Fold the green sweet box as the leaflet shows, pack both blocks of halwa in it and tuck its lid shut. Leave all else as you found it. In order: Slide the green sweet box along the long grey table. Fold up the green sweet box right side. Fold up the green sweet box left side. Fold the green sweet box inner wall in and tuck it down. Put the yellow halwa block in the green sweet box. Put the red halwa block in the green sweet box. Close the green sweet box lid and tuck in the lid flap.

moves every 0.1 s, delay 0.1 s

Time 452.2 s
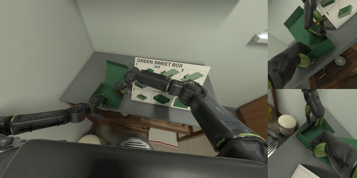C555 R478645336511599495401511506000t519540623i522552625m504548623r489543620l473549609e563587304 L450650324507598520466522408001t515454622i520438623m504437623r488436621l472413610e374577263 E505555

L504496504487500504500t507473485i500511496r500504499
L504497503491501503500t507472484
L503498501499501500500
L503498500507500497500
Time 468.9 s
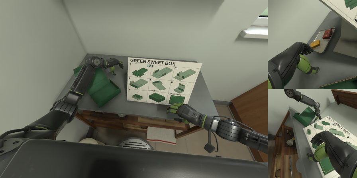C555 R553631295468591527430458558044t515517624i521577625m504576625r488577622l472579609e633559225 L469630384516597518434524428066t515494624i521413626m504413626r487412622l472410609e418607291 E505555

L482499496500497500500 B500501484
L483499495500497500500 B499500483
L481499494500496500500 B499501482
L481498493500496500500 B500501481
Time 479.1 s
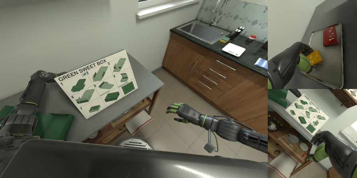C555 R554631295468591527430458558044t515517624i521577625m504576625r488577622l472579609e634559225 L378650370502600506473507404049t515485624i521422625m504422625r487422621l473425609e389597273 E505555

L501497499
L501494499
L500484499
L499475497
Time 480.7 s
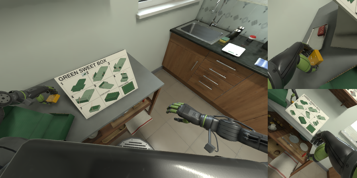C555 R554630296468591527430458558044t515517624i521577625m504576625r488577622l472579609e634558226 L373630321501600508485508401049t515485624i521422625m504422625r487424621l473425609e381593224 E505555

L512500450499497500500
L512502451499497499500
L511503453
L511503454500498500500e540508465
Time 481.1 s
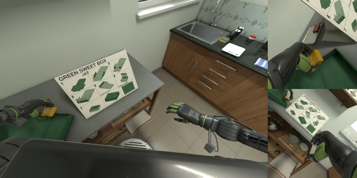C555 R554630296468591527430458558044t515517624i521577625m504576625r488577622l472579609e634558226 L378631300501600507490507401049t515485624i521422625m504422625r487424621l473425609e393596205 E505555

L511503455500498500500e548516472
L512504455499498500500e549515476
L512504456499498499500e548511479
L511504460499498499500e545508484
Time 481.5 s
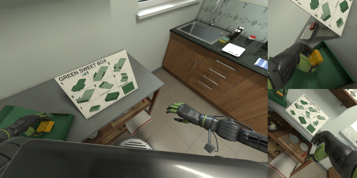C555 R554631296468591527430458558044t515517624i521577625m504576625r488577622l472579609e634558226 L383632278500600508493508401049t515485624i521422625m504422625r487424621l473425609e417602189 E505555

L507502475e529504491
L502501492e509501497
Le500500499
hold
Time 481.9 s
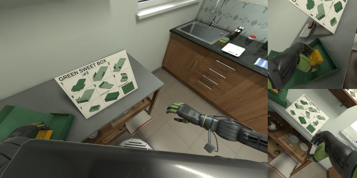C555 R553631296468591527430458558044t515517624i521577625m504576625r488577622l472579609e633559226 L385633271500600507494507400049t515485624i521422625m504422625r487424621l473425609e424603187 E505555

Lt501488499i499505500
hold
L501500502
hold
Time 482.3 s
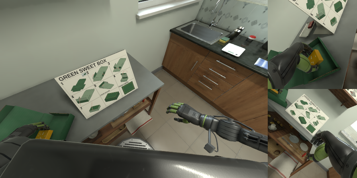C555 R554631296468591527430458558044t515517624i521577625m504576625r488577622l472579609e634559226 L385633271501600507494507400048t515485625i521421626m503421625r487424621l473425609e424603187 E505555

hold
hold
L501512501
L502525501
L502528501500499500500
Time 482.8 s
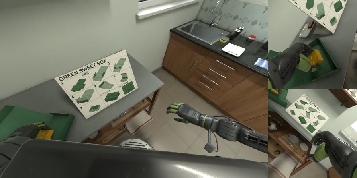C555 R554631296468591527430458558044t515517624i521577625m504576625r488577622l472579609e634559226 L385637271501600507494507400048t515485625i521421626m503421625r487424621l473425609e426604188 E505555

L502524501
L501518501
L500514501
L499511501
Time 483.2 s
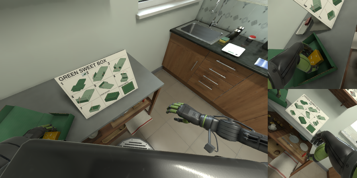C555 R553631296468591527430458558044t515517624i521577625m504576625r488577622l472579609e633559226 L386646271501600507495507400048t516484625i520421626m503421625r487424621l473425609e429606188 E505555

L500510500
L500508500
L500508500500500500500
L499506500
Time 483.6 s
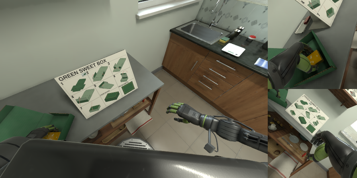C555 R553631296468591527430458558044t515517624i521577625m504576625r488577622l472579609e633559226 L386649272500600507495507400048t516484625i520421626m503422625r487422621l473425609e430607189 E505555

Lt499490498i500507499
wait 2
L499502501t499495500i500503500m500502500r500501500
L500501502t500500501i500500501m500500501r500499500
Lt500502500i500497500m500498500r500498500l500498500
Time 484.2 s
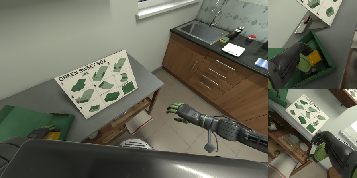C555 R553631296468591527430457558044t515517624i521577625m504576625r488577622l472579609e633559226 L386650272500600507495507400049t516486624i520421625m503422625r487422621l473425609e430607189 E505555

L500499503t500503500i500496500m500496500r500495500l500495500
L501492504t500510500i500490500m500489500r500489500l500487500
L501483506t500524499i500480500m500478500r500479500l500479497
L500473508t500526497i500481499m500476499r500476500l500480494
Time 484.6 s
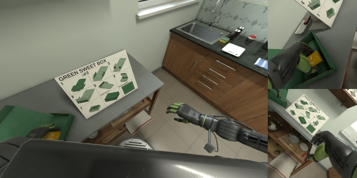C555 R553631296468591527430458558044t515517624i521577625m504576625r488577622l472579609e634559226 L387648273500600507495507400066t515493625i520412626m503413626r487413621l473414609e430607189 E505555

L499467512500501500500t500516497i501486497
L496470521500503500500t500505499l499491496e472500511
L492477532500505500500
L489486543500507500500m501500500
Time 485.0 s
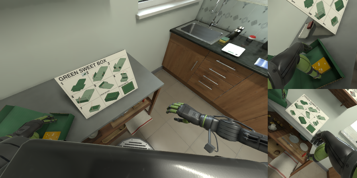C555 R553631296468591527430457558044t515517624i521577625m504576625r488577622l472579609e633559226 L385636280500600507492507401096t515514622i521397625m503393625r487393621l472396602e422606191 E505555

L487492551500508500500
L486495554500509500500
L487496553500509500500
L489497552501509500500
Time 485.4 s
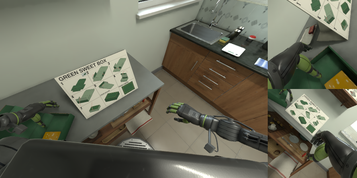C555 R554631296468591527430458558044t515517624i521577625m504576625r488577622l472579609e634558226 L380632303502600507478507403096t515514622i521397625m504393625r487393621l472396602e398606212 E505555

L490498552502510499500
L492499553503511499500
L493501554504511499500
L494503553505511499500
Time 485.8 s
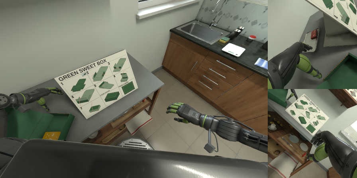C555 R554631296468591527430458558044t515517624i521577625m504576625r488577622l472579609e634559226 L376632323504600508465509407096t515514623i521397625m504393625r487393621l472396602e388604227 E505555

L496505553505511498500e492495552
L499505550505511498500e498496552
L503505547505510498500
L507504542505509499500
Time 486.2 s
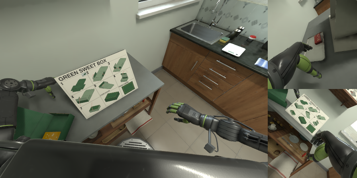C555 R554630296468591527430458558044t515517624i521577625m504576625r488577622l472579609e634558226 L375634345509599513450516415096t515514623i521397625m504393625r487393621l472396602e384600250 E505555

L512505537504508499500
L517504532503507498500
L521503527503506499500
L525502521503505499500
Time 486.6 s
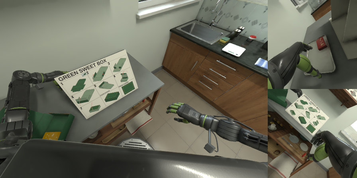C555 R554631295468591527430458558044t515517624i521577625m504576625r488577622l472579609e634558225 L380637361513598516441521422096t515514623i521397625m504393625r487393621l472396602e387598267 E505555

L528502516502504499500
L530502514502503499500
L531501513502502499500
L531501513501502499500
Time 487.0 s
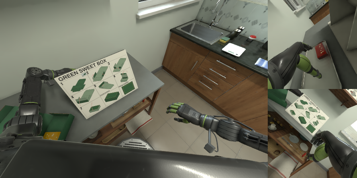C555 R554631295468591527430458558044t515517624i521577625m504576625r488577622l472579609e634558225 L393638368516597518437524426096t515514623i521397625m504393625r487393621l472396602e392600274 E505555

L531501513501503500500
L531501513501503499500
L528501512502503499500
L518500507
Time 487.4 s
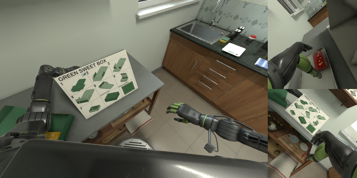C555 R554631295468591527430458558044t515517624i521577625m504576625r488577622l472579609e634558225 L406639374517597518435525429096t515514623i521397625m504393625r487393621l472396602e397603278 E505555

hold
hold
hold
hold
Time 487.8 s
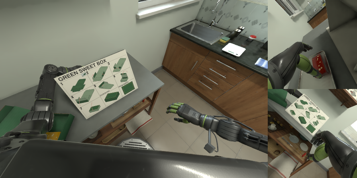C555 R553631295468591527430458558044t515517624i521577625m504576625r488577622l472579609e634558225 L409639376518597519434526430096t515514623i521397625m504393625r487393621l472396602e399604280 E505555

hold
L500499498
hold
hold
hold
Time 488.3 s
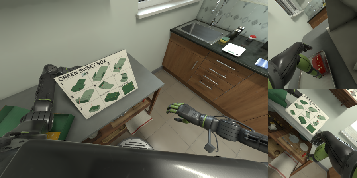C555 R553631295468591527430458558044t515517624i521577625m504576625r488577622l472579609e634558225 L409639375518597519434526430096t515514623i521397625m504393625r487393621l472396602e399604279 E505555

L500498499e496496499
Le489491497
Le484488496
Le484487496
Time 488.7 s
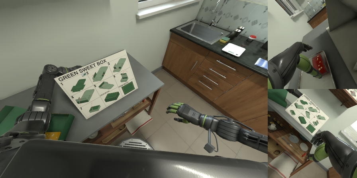C555 R554631295468591527430458558044t515517624i521577625m504576625r488577622l472579609e634559225 L409639375518597519434526430096t515514623i521397625m504393625r487393621l472396602e395601278 E505555

Le485485497
Le486485498
hold
L500499499
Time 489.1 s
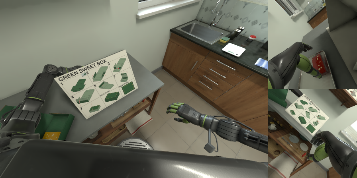C555 R554631295468591527430458558044t515517624i521577625m504576625r488577622l472579609e634558225 L409639375518597519434526429096t515514623i521397625m504393625r487393621l472396602e390596277 E505555

hold
hold
L499503499496500504500
L499508500492500507500
L499511500492499507500e502493511
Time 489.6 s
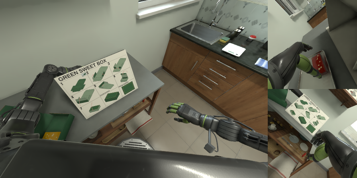C555 R554631295468591527430458558044t515517624i521577625m504576625r488577622l472579609e634558226 L408640375514598515433521429096t515514623i521397625m504393625r487393621l472396602e390594280 E505555

L500511500495499505500e502496508
L499511499497500503500
L501512499498500502500
L501512499499500502500
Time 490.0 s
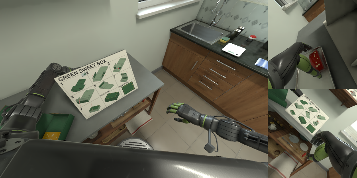C555 R554631295468591527430458558044t515517624i521577625m504576625r488577622l472579609e634559225 L408646375508599508432511427096t515514623i521397625m504393625r487393621l472396602e391593282 E505555

L500511499499500501500
L500507499499500501500
hold
L500499499
